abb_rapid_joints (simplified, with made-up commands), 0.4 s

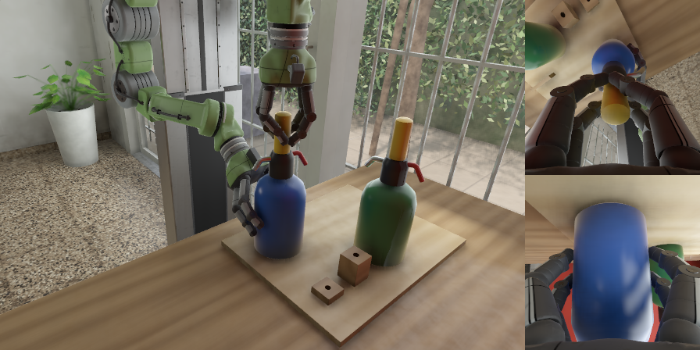R joints -16 -27 8 112 157 47 91, 484 -115 78, 80 10 -59, -13 99 0, 89, tips 18 -54 148, 18 51 147, -18 53 147, -18 -56 147. L joints -37 17 75 16 127 138 -134, 493 -113 253, 0 0 -100, -48 -88 0, 0, tips 20 2 145, 18 -11 147, -18 -5 145, -18 13 148. Torso joints 780. Base. Camera 983 -494 478, -74 51 -44, 56 83 2
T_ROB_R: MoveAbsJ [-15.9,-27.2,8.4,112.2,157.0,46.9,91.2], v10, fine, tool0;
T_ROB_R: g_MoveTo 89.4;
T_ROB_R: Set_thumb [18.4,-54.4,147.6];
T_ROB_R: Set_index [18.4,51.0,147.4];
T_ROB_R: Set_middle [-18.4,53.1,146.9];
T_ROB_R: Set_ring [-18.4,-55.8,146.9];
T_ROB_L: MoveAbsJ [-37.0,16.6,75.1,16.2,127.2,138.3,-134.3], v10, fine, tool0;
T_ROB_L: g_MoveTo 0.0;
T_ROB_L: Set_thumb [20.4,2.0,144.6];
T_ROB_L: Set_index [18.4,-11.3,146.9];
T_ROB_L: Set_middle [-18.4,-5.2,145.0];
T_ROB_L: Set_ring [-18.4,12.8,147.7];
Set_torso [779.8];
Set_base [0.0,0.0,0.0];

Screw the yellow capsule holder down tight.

T_ROB_R: MoveAbsJ [-15.6,-27.1,8.3,112.0,157.7,46.4,90.4], v10, fine, tool0;
T_ROB_R: g_MoveTo 74.6;
T_ROB_R: Set_thumb [18.2,-45.0,147.8];
T_ROB_R: Set_index [19.4,29.2,146.4];
T_ROB_R: Set_middle [-17.4,30.8,146.0];
T_ROB_R: Set_ring [-17.4,-26.7,146.0];
T_ROB_L: MoveAbsJ [-37.0,16.8,76.4,14.0,128.3,136.9,-143.3], v30, fine, tool0;
T_ROB_L: g_MoveTo 0.4;
T_ROB_L: Set_thumb [18.5,8.2,146.5];
T_ROB_L: Set_index [18.4,-9.4,146.2];
T_ROB_L: Set_middle [-18.4,-9.4,146.3];
T_ROB_L: Set_ring [-18.4,7.5,146.1];
Set_base [0.0,0.1,0.0];
